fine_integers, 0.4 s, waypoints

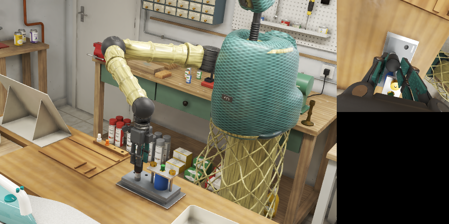R 736 -38 143, 0 0 -100, -99 -14 0, 33. Camera 1878 1053 1042, -70 -59 -39, -67 74 9
73601,-3763,14346,23687,-20595,25,3321

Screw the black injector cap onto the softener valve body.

73537,-3812,14110,23692,-20605,25,2747
